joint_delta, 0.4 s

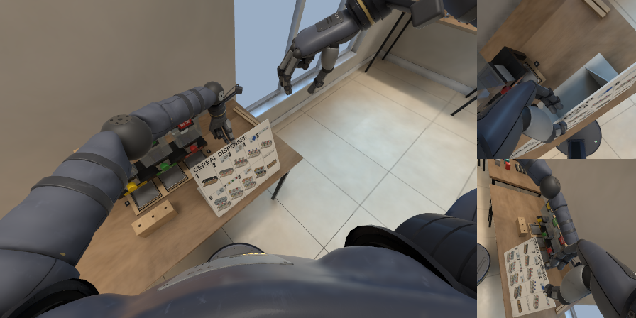R joints 120 66 -100 113 126 -68 -30, 434 -203 1346, 1 0 -100, 24 97 0, 35, tips 15 22 125, 24 71 125, 6 71 125, -10 40 66, -22 39 60. L joints 73 -4 -97 37 91 -74 68, 572 -53 1003, -61 -33 -72, -66 -31 69, 22, tips 15 -28 124, 24 -65 125, 6 -65 125, -10 -41 65, -21 -39 59. Torso joints 901. Base. Camera 118 -11 1598, 52 -8 -85, -16 -99 0

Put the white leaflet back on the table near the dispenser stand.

R500501500501500500501499t500500500i500500500m500500500r500500500l501500499 L543540519606498461564500t500500500i500500500m500500500r500500501l500500500 B500500500
